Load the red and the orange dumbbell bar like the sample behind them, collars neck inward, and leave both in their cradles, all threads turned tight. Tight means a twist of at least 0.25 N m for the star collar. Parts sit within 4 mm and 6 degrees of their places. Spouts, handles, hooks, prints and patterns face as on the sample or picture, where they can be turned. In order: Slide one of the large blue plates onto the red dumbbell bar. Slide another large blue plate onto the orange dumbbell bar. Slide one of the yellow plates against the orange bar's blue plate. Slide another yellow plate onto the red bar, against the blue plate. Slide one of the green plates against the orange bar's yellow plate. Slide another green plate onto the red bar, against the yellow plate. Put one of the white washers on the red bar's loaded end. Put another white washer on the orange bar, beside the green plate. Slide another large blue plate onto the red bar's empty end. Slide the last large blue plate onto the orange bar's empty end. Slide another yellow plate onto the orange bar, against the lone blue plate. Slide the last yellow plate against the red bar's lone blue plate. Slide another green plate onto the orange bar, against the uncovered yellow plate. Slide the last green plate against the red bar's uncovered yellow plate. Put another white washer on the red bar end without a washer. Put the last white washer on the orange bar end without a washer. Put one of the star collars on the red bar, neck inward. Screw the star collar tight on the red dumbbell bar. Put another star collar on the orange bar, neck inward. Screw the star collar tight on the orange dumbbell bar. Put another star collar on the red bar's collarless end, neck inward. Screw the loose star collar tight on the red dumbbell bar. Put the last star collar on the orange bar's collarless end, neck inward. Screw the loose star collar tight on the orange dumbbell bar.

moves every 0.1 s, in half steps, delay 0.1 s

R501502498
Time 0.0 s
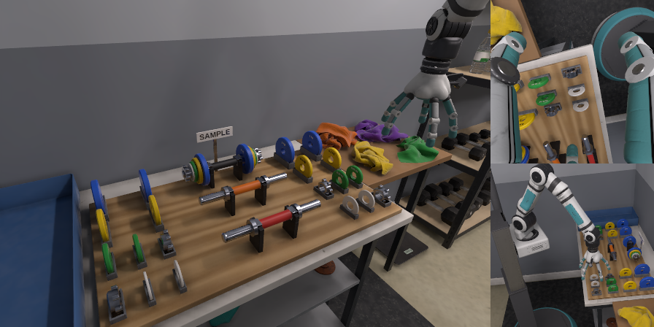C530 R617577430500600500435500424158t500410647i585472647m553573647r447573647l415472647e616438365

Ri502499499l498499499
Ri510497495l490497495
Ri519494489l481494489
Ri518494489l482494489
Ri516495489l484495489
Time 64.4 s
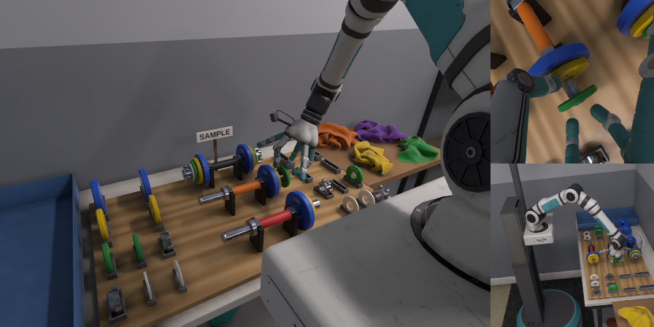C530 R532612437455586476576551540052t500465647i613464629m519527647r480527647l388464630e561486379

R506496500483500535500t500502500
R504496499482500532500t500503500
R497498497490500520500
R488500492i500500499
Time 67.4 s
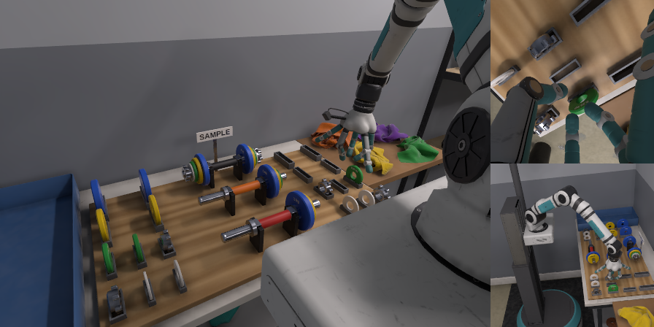C530 R587610450492600496588509546029t500479646i610464632m514519646r486519646l391465633e578484376

R525532506505500491500i504499496m502504503r498503503l496499496
R507520498t500488506i503499497
R501508498i502499498l498499498
Ri503499497
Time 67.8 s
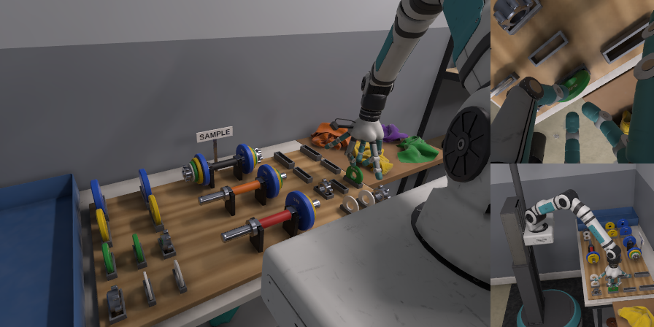C530 R595617453499600499588501547028t500478646i611464631m513518646r487518646l391465633e580488378

Ri503499497
Rl496499496
hold
R499500497
R497500495
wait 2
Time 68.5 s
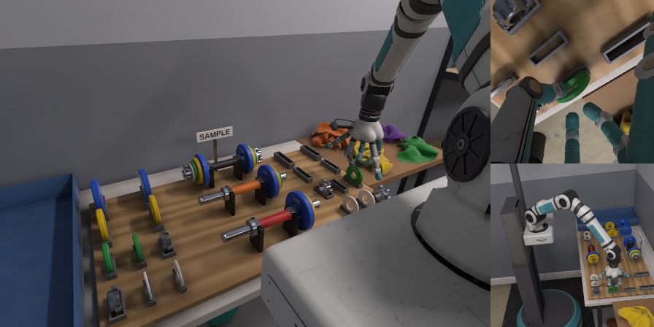C530 R595617452500600500588501547030t500477647i612464630m513519647r487519647l392465633e580488378

hold
R500510500501500498500t500504500i501500499m498497500r502497500
R500520500t500505500m498496500r503496500
R501522498t500505500m497496500r503495500
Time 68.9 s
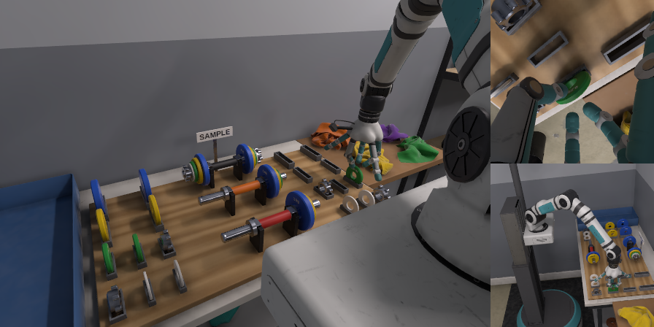C530 R595618453500600500588500547027t500478647i611464631m512518647r487518647l392465633e580488379

R501518498t500505500i502499498m497496500r503495500
R501512498502500501500t500505500m497496500r503495500
R501508498t500505500m497495500r503495500
Rt500506500m497495500r504495500
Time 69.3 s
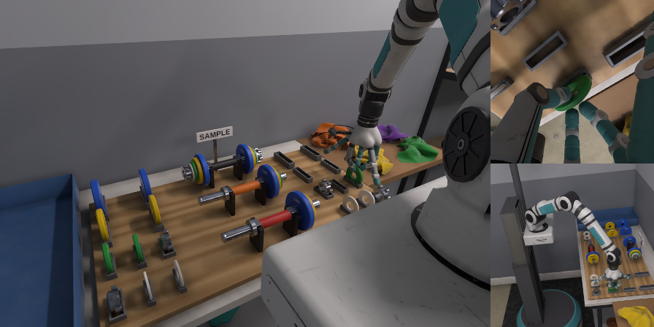C530 R595621453500600500588500547015t500485647i612464630m509513647r491512647l392465633e580491380

Rt500506500m497495500r504495500
Rt500500499r501499499
R499502497t500513492i499500501m493490493r507489492l497499497
Rt500524482i496501503m487482485r513481484l500500499
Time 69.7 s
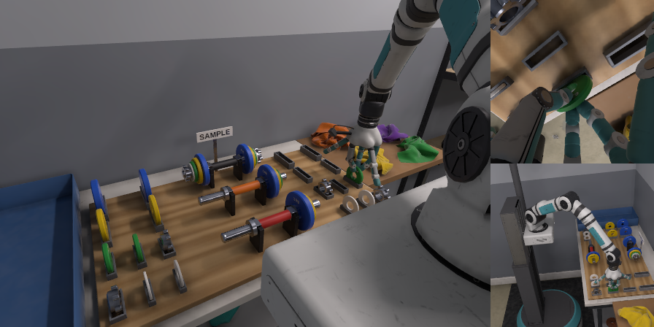C530 R595622453500600500588500547010t500486648i612463630m507510648r493510648l392465633e580491380

Rt500532474i493502506m484477478r517476478l503501502
Rt500531475r516477479l504501503
Ri494502505m485478480l504501503
Rt500530477i494502505
